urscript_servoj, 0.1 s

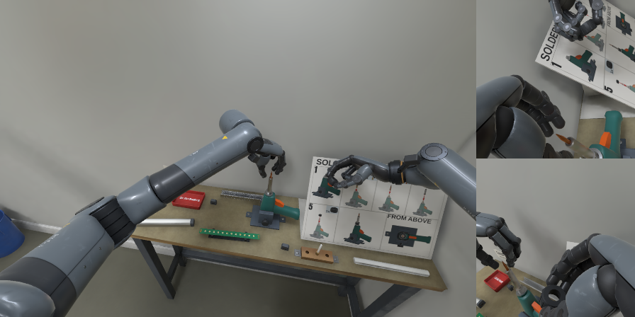R joints 38 60 -31 85 119 -56 6, 623 -185 264, -30 76 -58, 93 36 0, 23, tips 17 28 123, 25 68 124, 6 67 124, -13 42 56. L joints 51 30 -40 90 58 -67 -2, 648 4 243, 3 -3 -100, -59 81 -5, 27, tips 17 -25 123, 25 -68 125, 6 -69 124, -13 -41 67. Torso joints 702. Base. Camera 135 15 708, 76 14 -63, 18 -98 0
servoj([0.6674, 1.0392, -0.5496, 1.4814, 2.0849, -0.9767, 0.0989]) # right
rq_move(195) # right
set_thumb([0.017, 0.028, 0.123]) # right
set_index([0.025, 0.068, 0.124]) # right
set_middle([0.006, 0.067, 0.124]) # right
set_ring([-0.013, 0.042, 0.056]) # right
servoj([0.8858, 0.5264, -0.7062, 1.5778, 1.0139, -1.1740, -0.0389]) # left
rq_move(183) # left
set_thumb([0.017, -0.025, 0.123]) # left
set_index([0.025, -0.068, 0.125]) # left
set_middle([0.006, -0.069, 0.124]) # left
set_ring([-0.013, -0.041, 0.067]) # left
set_torso([0.702])
set_base([0.000, 0.000, 0.0000])

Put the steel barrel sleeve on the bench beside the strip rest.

rq_move(235) # right
set_thumb([0.018, 0.043, 0.119]) # right
set_index([0.024, 0.060, 0.122]) # right
set_middle([0.006, 0.059, 0.122]) # right
set_ring([-0.013, 0.041, 0.057]) # right
servoj([0.8763, 0.5214, -0.7138, 1.5789, 1.0027, -1.1647, -0.0357]) # left
rq_move(185) # left
set_index([0.025, -0.067, 0.125]) # left
set_middle([0.006, -0.068, 0.124]) # left
set_base([0.000, 0.000, 0.0004])
